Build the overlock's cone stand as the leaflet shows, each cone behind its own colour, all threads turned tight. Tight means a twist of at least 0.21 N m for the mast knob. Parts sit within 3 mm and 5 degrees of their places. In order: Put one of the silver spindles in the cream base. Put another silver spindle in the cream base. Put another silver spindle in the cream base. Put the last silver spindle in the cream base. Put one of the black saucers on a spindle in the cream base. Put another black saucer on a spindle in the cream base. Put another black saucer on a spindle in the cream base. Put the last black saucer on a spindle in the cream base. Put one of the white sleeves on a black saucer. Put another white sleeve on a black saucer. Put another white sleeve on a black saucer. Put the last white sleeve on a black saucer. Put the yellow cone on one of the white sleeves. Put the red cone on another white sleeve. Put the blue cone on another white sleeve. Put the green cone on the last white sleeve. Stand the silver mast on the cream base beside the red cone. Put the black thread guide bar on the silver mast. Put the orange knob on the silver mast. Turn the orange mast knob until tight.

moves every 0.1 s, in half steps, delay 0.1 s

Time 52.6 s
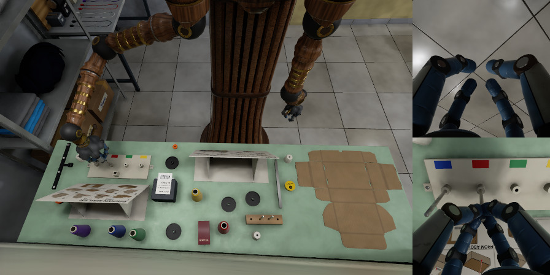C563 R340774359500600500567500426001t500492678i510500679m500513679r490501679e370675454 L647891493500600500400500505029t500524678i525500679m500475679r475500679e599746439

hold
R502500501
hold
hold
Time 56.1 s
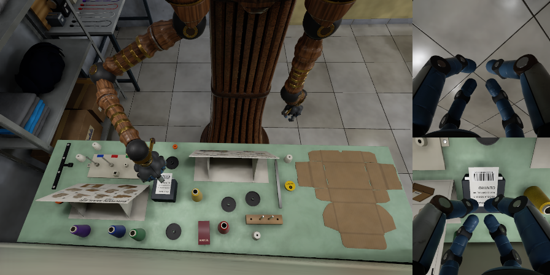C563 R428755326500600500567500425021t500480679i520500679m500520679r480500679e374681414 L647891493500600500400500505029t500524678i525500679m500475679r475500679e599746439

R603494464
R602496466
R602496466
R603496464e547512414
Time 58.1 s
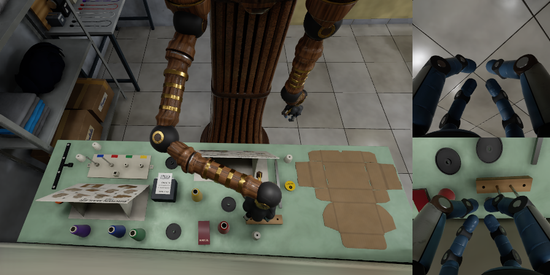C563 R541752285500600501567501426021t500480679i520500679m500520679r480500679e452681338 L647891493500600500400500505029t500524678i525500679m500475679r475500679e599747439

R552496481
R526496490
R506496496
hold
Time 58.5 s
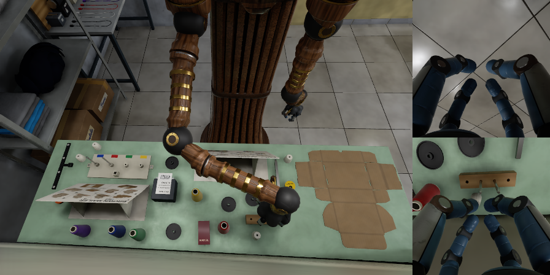C563 R549752282500600500567500426021t500480679i520500679m500520679r480500679e460680336 L647891493500600500400500505029t500524678i525500679m500475679r475500679e599747439

hold
hold
hold
hold
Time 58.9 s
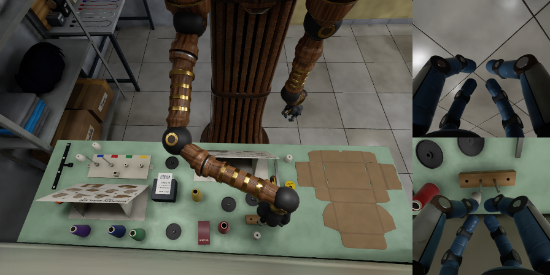C563 R549752281500600500567500426021t500480679i520500679m500520679r480500679e460680336 L647891493500600500400500505029t500524678i525500679m500475679r475500679e599747439

R494498504
hold
hold
hold
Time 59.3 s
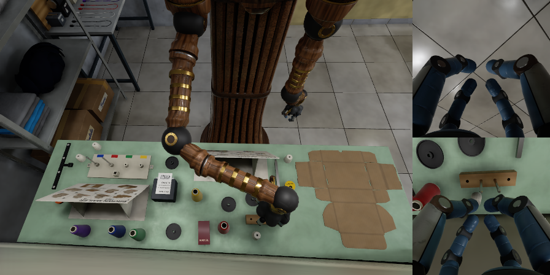C563 R549752282500600500567500426021t500480679i520500679m500520679r480500679e459680336 L647891493500600500400500505029t500524678i525500679m500475679r475500679e599747439

R499524502
R497550501
R497566503
R497568503e511524509
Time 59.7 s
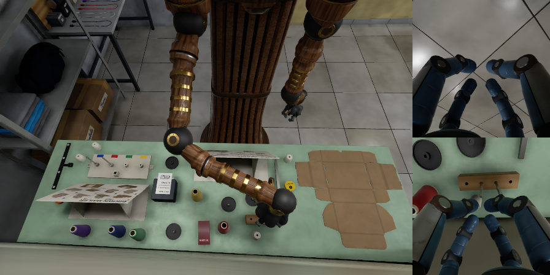C563 R549761282500600500567500426021t500480679i520500679m500520679r480500679e461684338 L647891493500600500400500505029t500524678i525500679m500475679r475500679e599747439

R498564504e511520509
R498554504
R498542504
R499534502
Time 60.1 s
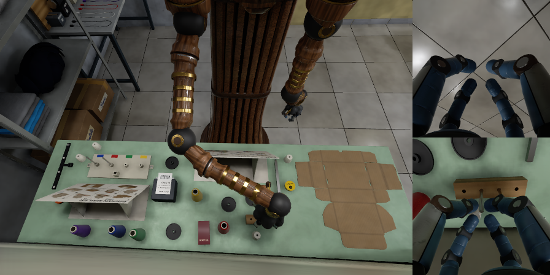C563 R548773282500600500567500426021t500480679i520500679m500520679r480500679e463688340 L647891493500600500400500505029t500524678i525500679m500475679r475500679e599746439

R499518502
hold
hold
hold
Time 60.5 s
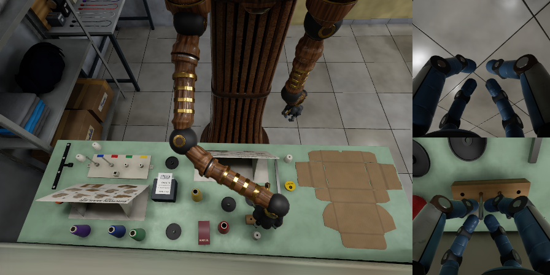C563 R549777282500600500567500426021t500480679i520500679m500520679r480500679e464690341 L647891493500600500400500505029t500524678i525500679m500475679r475500679e599746439

Rt500504500i497500500m500496500r503500500
Rt500506500i495500500m500494500r506500500
Rt500506500i495500500
Rt500506499i494500499m500493499r506500499
Rt500506499i494500499m500494499r506500499
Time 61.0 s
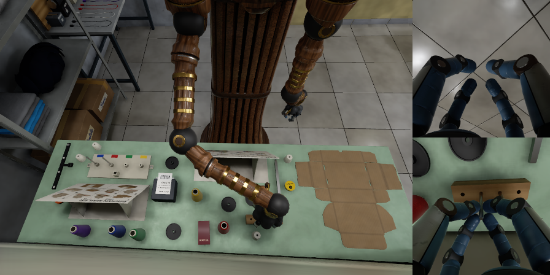C563 R549777282500600500567500426010t500486679i516500679m500515679r485500679e464690341 L647891493500600500400500505029t500524678i525500679m500475679r475500679e599746439

Rt500506500i495500500m500494500r506500500
Rt500500499i495500500m500499499
R497500501t500505497i493500496m500492495r507500496
Rt500514490i480500486m500478485r520500486
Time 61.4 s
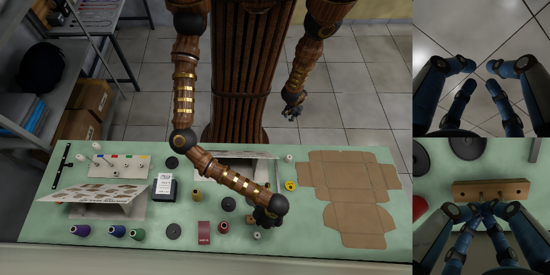C563 R549776282500600500567500426006t500488680i512500680m500513680r488500680e464690341 L647891493500600500400500505029t500524678i525500679m500475679r475500679e599746439

Rt500523484i469500476m500467476r531500475
R498494504t500525483i467500474m500465473r534500473
R498472504t500523484m500465474
R497446503r533499475
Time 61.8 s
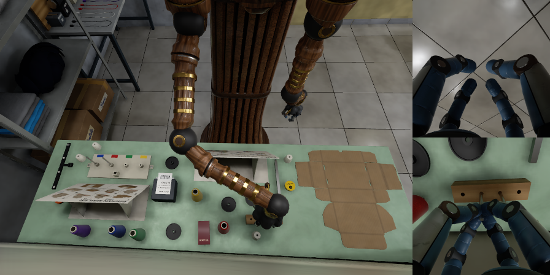C563 R548776282500600500567500426001t500491678i511500678m500511678r490501678e463689340 L647891493500600500400500505029t500524678i525500679m500475679r475500679e599746439

R493420506i468501475e480468485
R483408514e467464486
R457422533e442480498
R432446551e419498515
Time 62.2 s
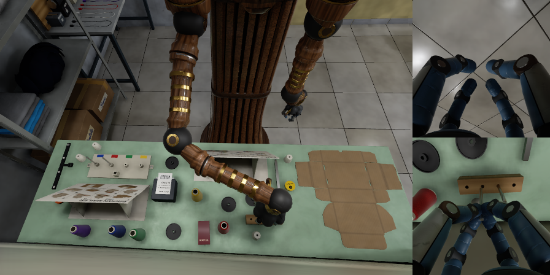C563 R547761283500600499567499426001t500490678i510500678m500511678r490501678e458684338 L647891493500600500400500505029t500524678i525500679m500475679r475500679e599746439

R414468561e408510530
R407480562e407514538
R405488561e409514543
R407488557e414510545
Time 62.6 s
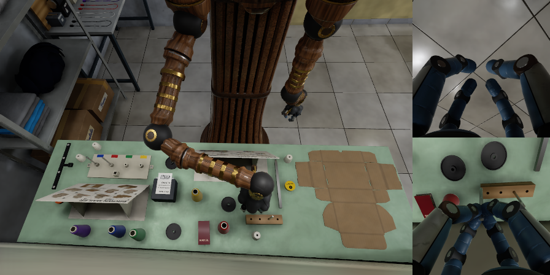C563 R530752295501600498567498426001t500490678i510500678m500511678r490501678e437686345 L647891493500600500400500505029t500524678i525500679m500475679r475500679e599747439

R404486554e415506550
R402486553e415504554
R400488552e417502560
R400486548e420498563
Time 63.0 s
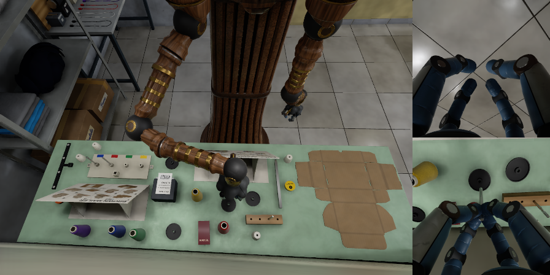C563 R509749306501600499567498426001t500490678i510500678m500511678r490501678e417688356 L647891493500600500400500505029t500524678i525500679m500475679r475500679e599747439

R401486546e423494565
R399486545e426492570
R398488543e428488573
R397490540
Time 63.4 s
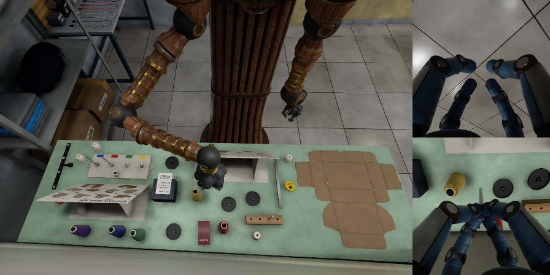C563 R484746317501600499567499426001t500490678i510500678m500511678r490501678e394686377 L647891493500600500400500506029t500524678i525500679m500475679r475500679e599747439

R397496540
R398500538
R399504536
R397508536t500522485i468504475m499465473e451478586
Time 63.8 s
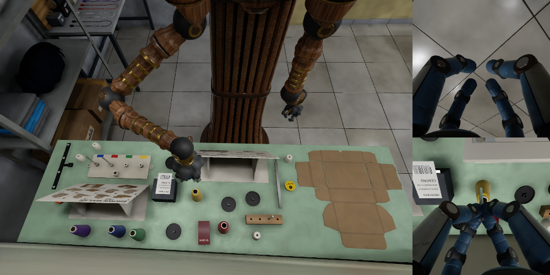C563 R461746326501600499567499426001t500491678i510498677m500511679r490500678e381685397 L647891493500600500400500505029t500524678i525500679m500475679r475500679e599747439

R398508534
R398508534
R398508534
R400508535
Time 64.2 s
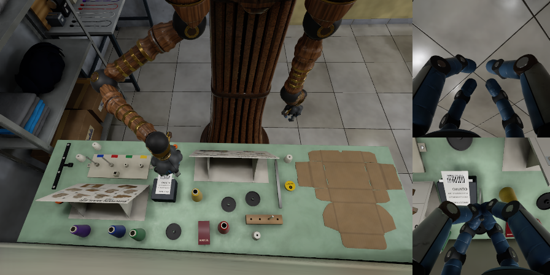C563 R440748332501600499567499426001t500491678i510498677m500511679r490500678e374681412 L647891493500600500400500505029t500524678i525500679m500475679r475500679e599747439

R400508533
R399508532i468505475m500465473r533500474e482472575
R399508532
R400508535
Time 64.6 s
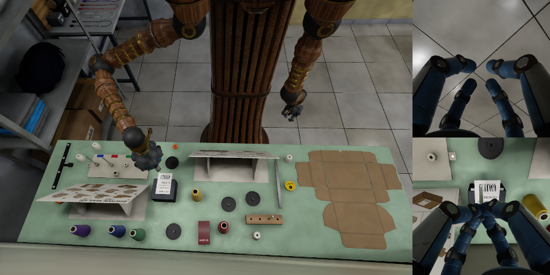C563 R414750340501600500567499426001t500491678i510499677m500512679r490500678e369675435 L647891493500600500400500505029t500524678i525500679m500475679r475500679e599746439

R400508535
R400506535
R400506535
R400508535i468506475e498480549
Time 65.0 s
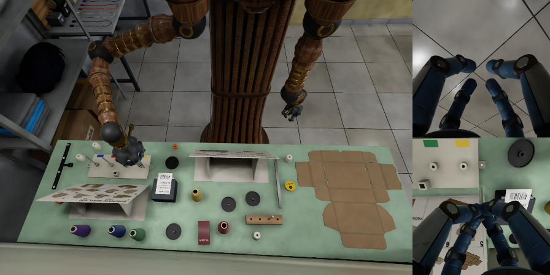C563 R391753347501600500567499426001t500491678i510499677m500512679r490500678e368672449 L647891493500600500400500505029t500524678i525500679m500475679r475500679e599746439

R401510537e498478545
R404512539
R417530534
R436548526
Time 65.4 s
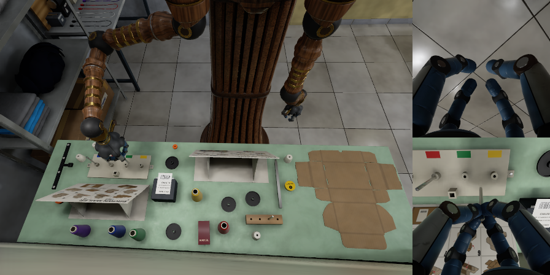C563 R372755354501600500567499426001t500491677i510499677m500512679r490500678e368669457 L647891493500600500400500506029t500524678i525500679m500475679r475500679e599747439

R465550515
R487538505
R499520502t500521486i468507476
hold
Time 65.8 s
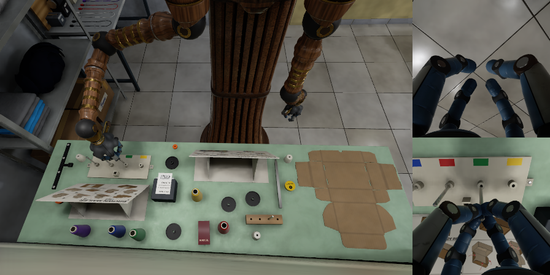C563 R362766358501600500567499426001t500491677i510499677m500512679r490500678e370673459 L647891493500600500400500505029t500524678i525500679m500475679r475500679e599747439

hold
hold
hold
R504498500
hold
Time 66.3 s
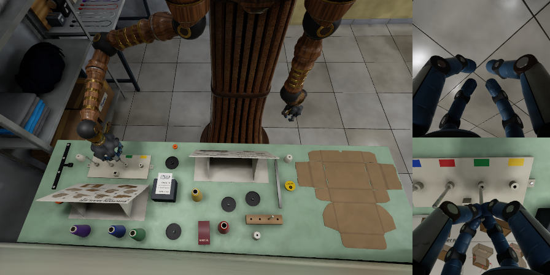C563 R362766358500600500567500426001t500491678i510499678m500512679r490500678e370673459 L647891493500600500400500505029t500524678i525500679m500475679r475500679e599747439

R504498500
hold
hold
hold
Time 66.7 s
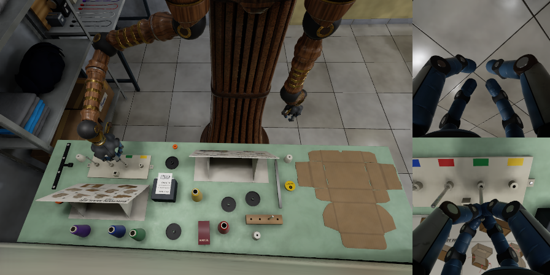C563 R362766357500600500567500426001t500491678i510499678m500512679r490500678e370674459 L647891493500600500400500505029t500524678i525500679m500475679r475500679e599747439

R503506499
R503516499
R503518499
R502516501i468508475m500464472
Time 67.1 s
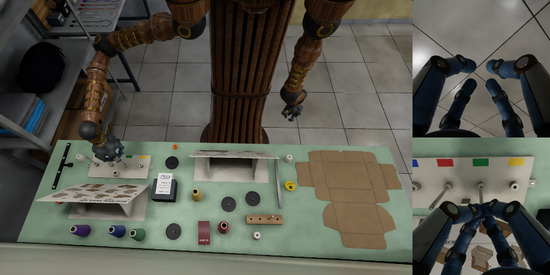C563 R362769357500600500567500426001t500491678i510499678m500512679r490500678e370675458 L647891493500600500400500505029t500524678i525500679m500475679r475500679e599747439

R504518502
R503520503e502504496
R501520503t500520487m501464472
R501518503
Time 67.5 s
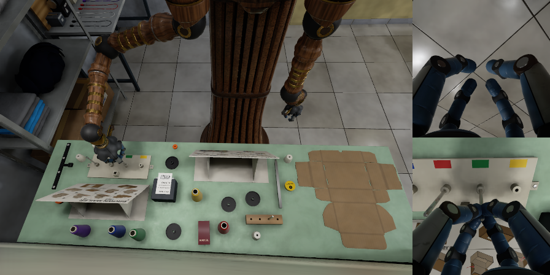C563 R362773357500600500567500426001t500491678i510500678m500512679r490500678e371676458 L647891493500600500400500505029t500524678i525500679m500475679r475500679e599747439

R503510503
hold
hold
R502500501
Rt500515490i475503482m500471480r526500481
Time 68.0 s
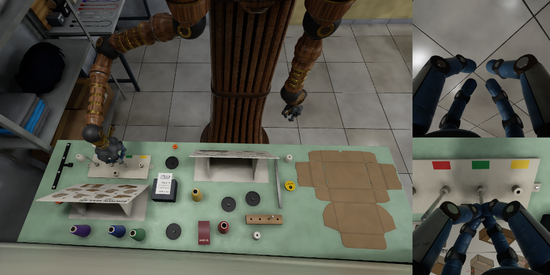C563 R362775358500600500567500426004t500490678i511499678m500513679r489500678e371677458 L647891493500600500400500505029t500524678i525500679m500475679r475500679e599746439

Rt500505497i491502495m500490494r509500495
Rt500499500i501500500m500501500r499500500
Rt500499500m500501500r499500500
Rt500498500i502501500m500501500r499500500
Rt500498499i502501499m500501499r498500499
Rt500494499i506501499m500505499r495500499
Rt500492500i508501500m500507499r492500500
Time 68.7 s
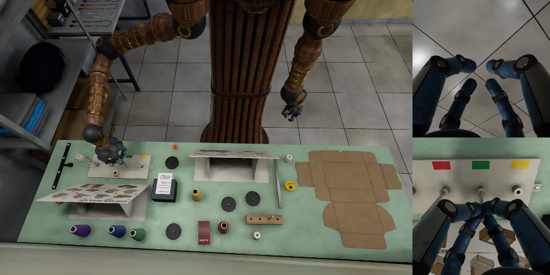C563 R362776358500600500567500426007t500488678i513500678m500515679r487500678e371677458 L647891493500600500400500505029t500524678i525500679m500475679r475500679e599746439

Rt500494501i506500501m500506500r494500501
Rm500503500
R502494501t500499501m500500501
R502472501i500500501
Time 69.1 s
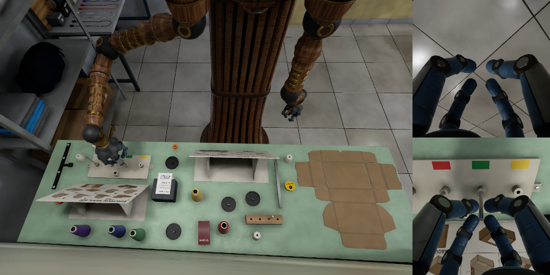C563 R362775358500600500567500426020t500481679i520500678m500520678r480500679e371677458 L647891493500600500400500505029t500524678i525500679m500475679r475500679e599746439

R502448501
R510422498
R526410492
R553424479e486468487
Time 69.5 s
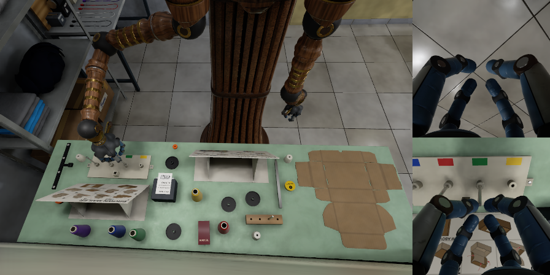C563 R364760357500600499567500426020t500480679i520500679m500520679r480500679e369671459 L647891493500600500400500505029t500524678i525500679m500475679r475500679e599746439

R582452468e489484471
R598476462
R603492460
R605498461
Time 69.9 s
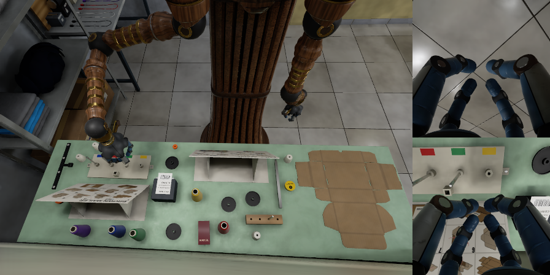C563 R381754350500600500567500426020t500480679i520500679m500520679r480500679e368669454 L647891493500600500400500505029t500524678i525500679m500475679r475500679e599747439

R604498463
R604498463e503518434
R605496461
R604496463
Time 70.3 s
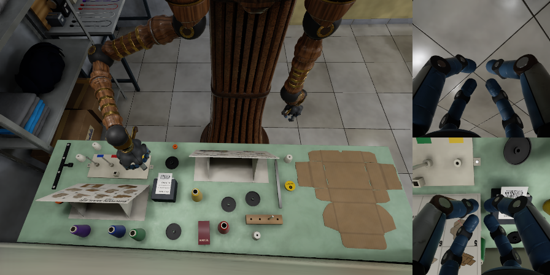C563 R407753340500600500567500426020t500480679i520500679m500520679r480500679e368675436 L647891493500600500400500505029t500524678i525500679m500475679r475500679e599747439

R604498463
R602498462
R605498461
R604496463e526518411
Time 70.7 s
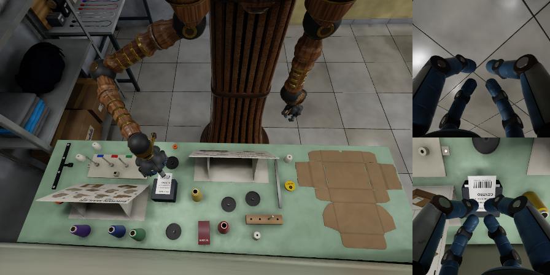C563 R430753331500600500567500425020t500480679i520500679m500520679r480500679e373682418 L647891493500600500400500505029t500524678i525500679m500475679r475500679e599747439

R604496463
R604496463
R603498464
R603498464
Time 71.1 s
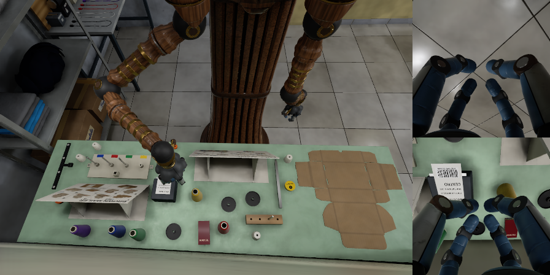C563 R453753323500600500567500426020t500480679i520500679m500520679r480500679e381686398 L647891493500600500400500506029t500524678i525500679m500475679r475500679e599747439

R602496462e552510411
R604498463
R604498463
R602498462
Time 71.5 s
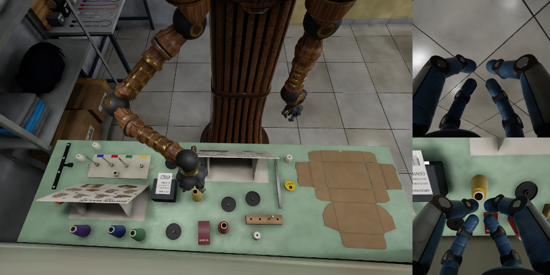C563 R476753314500600501567500425020t500480679i520500679m500520679r480500679e395689378 L647891493500600500400500505029t500524678i525500679m500475679r475500679e599746439

R601496464e570502421
R601498464e572498425
R602496462e577498429
R601498464e581498435
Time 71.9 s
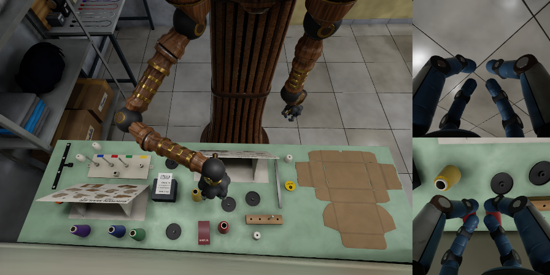C563 R495752306500600501567501426020t500480679i520500679m500520679r480500679e407689365 L647891493500600500400500505029t500524678i525500679m500475679r475500679e599747439

R601498464e584496439
R601498464e587494442
R599496463e590490445
R600496461e592486451
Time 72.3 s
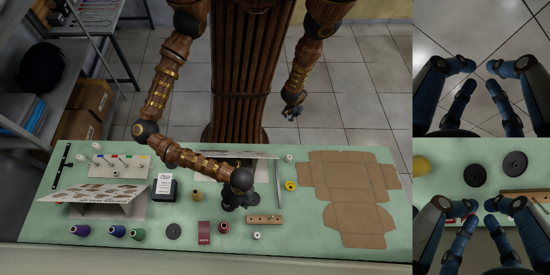C563 R521752296499600501567501425020t500480679i520500679m500520679r480500679e431687348 L647891493500600500400500505029t500524678i525500679m500475679r475500679e599747439

R600496461e594486456
R599496463e597484459
R598498462e597480464
R595498463e596478470
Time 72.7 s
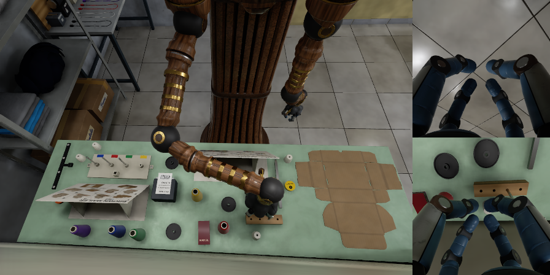C563 R544752288499600501567501426020t500480679i520500679m500520679r480500679e454683338 L647891493500600500400500505029t500524678i525500679m500475679r475500679e599747439

R587496466
R563496475
R540496485
R515496491
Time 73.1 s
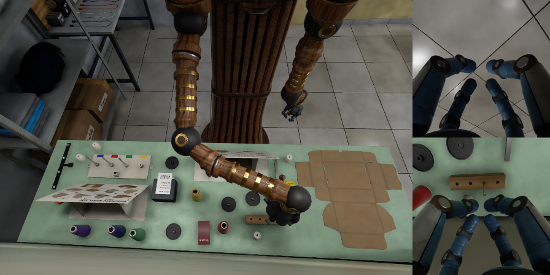C563 R560752282500600501567501426020t500480679i520500679m500520679r480500679e470679335 L647891493500600500400500505029t500524678i525500679m500475679r475500679e599747439

hold
R497498501
hold
hold
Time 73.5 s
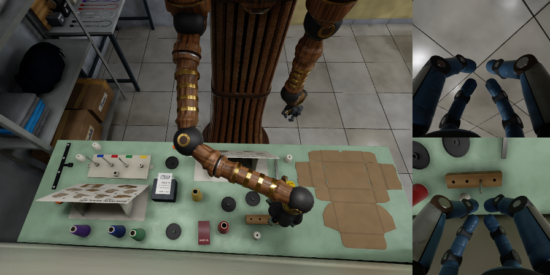C563 R560752281500600500567500426020t500480679i520500679m500520679r480500679e470679335 L647891493500600500400500505029t500524678i525500679m500475679r475500679e599747439

hold
R495498502
hold
R495498502
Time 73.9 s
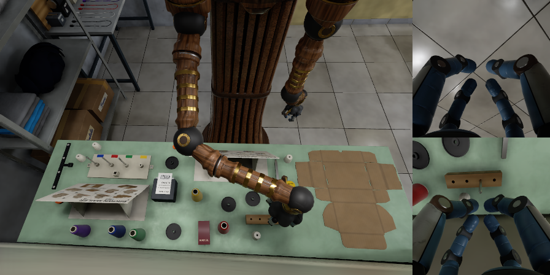C563 R560752281500600500567500426020t500480679i520500679m500520679r480500679e470679335 L647891493500600500400500505029t500524678i525500679m500475679r475500679e599747439

hold
hold
hold
R498522504
R498548504
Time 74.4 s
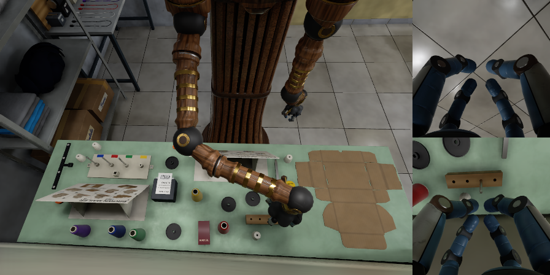C563 R560752281500600500567500426020t500480679i520500679m500520679r480500679e470680335 L647891493500600500400500505029t500524678i525500679m500475679r475500679e599747439

R498566504e511522509
R497570503
R497562503
R498554504
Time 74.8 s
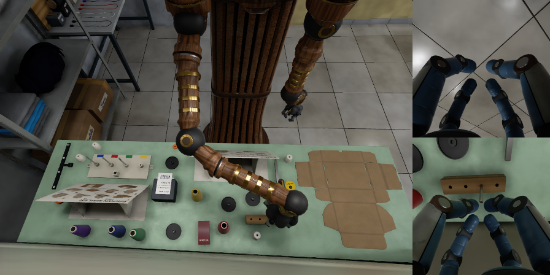C563 R559767282500600500567500426020t500480679i520500679m500520679r480500679e472686338 L647891493500600500400500505029t500524678i525500679m500475679r475500679e599747439

R498544504
R498534504
R497518501
R497504501
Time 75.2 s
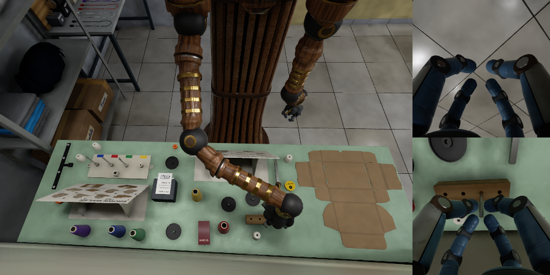C563 R559777282500600500567500426020t500480679i520500679m500520679r480500679e474689340 L647891493500600500400500505029t500524678i525500679m500475679r475500679e599747439

hold
hold
Rt500505500i495500500m500494500r504500500
hold
Rt500505500i494500500r505500500
